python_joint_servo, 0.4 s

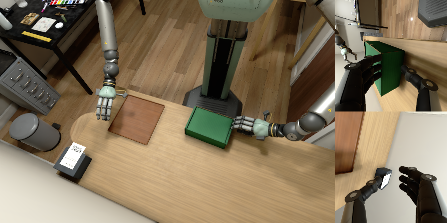R joints 62 77 -112 93 30 -8 67, 620 -473 969, 92 14 -36, 30 33 90, 39, tips 0 -31 145, 23 26 146, 0 26 146, -23 26 147. L joints 59 51 -94 82 -38 38 24, 480 147 882, -11 -82 -55, 8 55 -83, 42, tips 0 31 145, 23 -29 147, 0 -29 146, -23 -29 147. Torso joints 840. Base. Camera 915 12 1774, -43 -22 -88, -29 95 -9
right.servo_j([1.077, 1.349, -1.959, 1.631, 0.517, -0.135, 1.174])
right.gripper.move(0.039)
right.move_thumb(0.000, -0.031, 0.145)
right.move_index(0.023, 0.026, 0.146)
right.move_middle(0.000, 0.026, 0.146)
right.move_ring(-0.023, 0.026, 0.147)
left.servo_j([1.035, 0.889, -1.640, 1.426, -0.669, 0.668, 0.415])
left.gripper.move(0.042)
left.move_thumb(0.000, 0.031, 0.145)
left.move_index(0.023, -0.029, 0.147)
left.move_middle(0.000, -0.029, 0.146)
left.move_ring(-0.023, -0.029, 0.147)
torso.move(0.840)
base.move(0.000, 0.000, 0.000)

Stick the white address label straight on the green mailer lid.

right.servo_j([1.037, 1.257, -1.849, 1.397, 0.439, -0.218, 1.559])
right.gripper.move(0.037)
right.move_thumb(0.000, -0.028, 0.145)
left.servo_j([1.031, 0.883, -1.647, 1.424, -0.670, 0.643, 0.418])
left.gripper.move(0.028)
left.move_thumb(0.000, 0.031, 0.144)
left.move_index(0.023, -0.018, 0.145)
left.move_middle(0.000, -0.021, 0.146)
left.move_ring(-0.023, -0.021, 0.146)
